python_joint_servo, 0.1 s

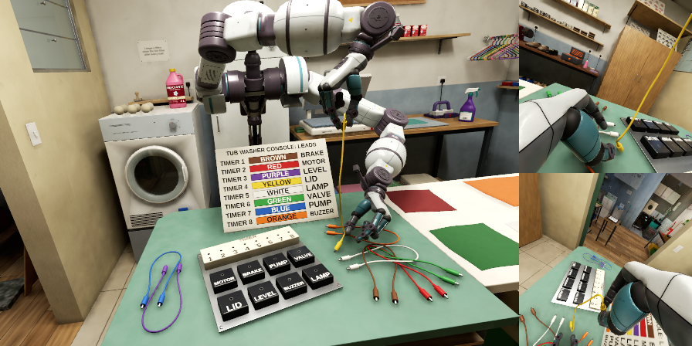R joints 130 -5 -101 66 100 -115 157, 720 169 387, 7 10 -99, -1 -99 -10, 1, tips 21 41 153, 24 69 155, 9 56 79. L joints 54 60 -60 103 7 -11 118, 743 212 46, 31 -79 -54, -95 -27 -15, 18, tips 22 -31 153, 23 -85 155, 9 -54 93. Torso joints 509. Base. Camera 1442 -127 536, -93 8 -35, 11 99 -7
right.servo_j([2.275, -0.085, -1.771, 1.154, 1.743, -2.005, 2.749])
right.gripper.move(0.001)
right.move_thumb(0.021, 0.041, 0.153)
right.move_index(0.024, 0.069, 0.155)
right.move_middle(0.009, 0.056, 0.079)
left.servo_j([0.934, 1.046, -1.043, 1.794, 0.127, -0.196, 2.062])
left.gripper.move(0.018)
left.move_thumb(0.022, -0.031, 0.153)
left.move_index(0.023, -0.085, 0.155)
left.move_middle(0.009, -0.054, 0.093)
torso.move(0.509)
base.move(0.000, 0.000, 0.000)

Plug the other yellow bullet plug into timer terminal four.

right.servo_j([2.275, -0.086, -1.772, 1.152, 1.743, -2.005, 2.747])
right.gripper.move(0.000)
right.move_thumb(0.022, 0.050, 0.150)
right.move_index(0.025, 0.060, 0.152)
left.servo_j([0.826, 0.972, -0.932, 1.781, 0.003, -0.205, 2.129])
left.move_thumb(0.021, -0.031, 0.153)
left.move_index(0.022, -0.085, 0.155)
